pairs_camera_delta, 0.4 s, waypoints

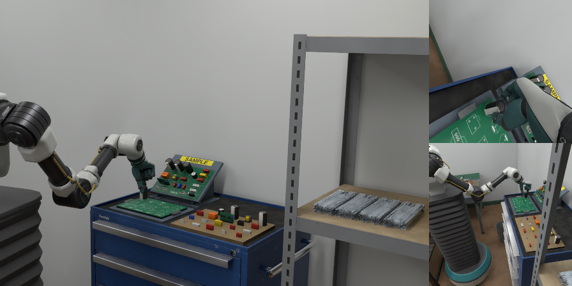R -274 173 2064, 15 97 21, 10 -22 97, 15, tips 15 26 124, 15 66 125, 6 45 64, -10 42 57, -22 41 52. Base. Camera 590, 3 -98 -18

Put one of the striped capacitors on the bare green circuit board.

position x=+0 y=+3 z=+1 grip=-14 thumb thumb_x=+1 thumb_y=+6 thumb_z=-2 index index_x=+1 index_y=-6 index_z=-2 middle middle_x=+0 middle_y=+0 middle_z=+0 ring ring_x=+0 ring_y=-1 ring_z=+0 little little_x=+1 little_y=+0 little_z=+1 | base forward=+0 left=+0 turn_left=+0.0
